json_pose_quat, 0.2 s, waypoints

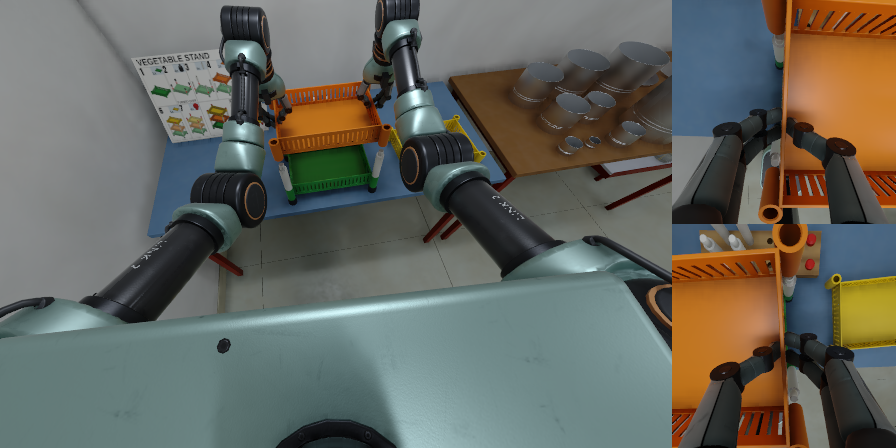R 731 -182 283, 23 3 -97, 8 -100 -1, 0, tips 0 -8 144, 12 6 145, -12 6 147. L 689 102 284, 21 0 -98, 7 -100 2, 0, tips 0 7 144, 12 -8 146, -12 -8 146. Base. Camera 119 -7 724, 45 -5 -89, -11 -99 0
{"right": {"position": [0.731, -0.182, 0.283], "rotation": [0.011, -0.992, -0.037, -0.118], "gripper": 0.000, "thumb": [0.000, -0.008, 0.144], "index": [0.012, 0.006, 0.145], "middle": [-0.012, 0.006, 0.147]}, "left": {"position": [0.689, 0.102, 0.284], "rotation": [0.004, 0.994, 0.035, 0.106], "gripper": 0.000, "thumb": [0.000, 0.007, 0.144], "index": [0.012, -0.008, 0.146], "middle": [-0.012, -0.008, 0.146]}, "base": [0.000, 0.000, 0.000]}

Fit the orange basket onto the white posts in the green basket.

{"right": {"position": [0.731, -0.182, 0.264], "rotation": [0.013, -0.993, -0.036, -0.115], "thumb": [0.000, 0.019, 0.126], "index": [0.012, -0.015, 0.133], "middle": [-0.012, -0.021, 0.132]}, "left": {"position": [0.689, 0.101, 0.263], "rotation": [0.003, 0.994, 0.033, 0.105], "thumb": [0.000, -0.021, 0.126], "index": [0.012, 0.016, 0.133], "middle": [-0.012, 0.017, 0.133]}}
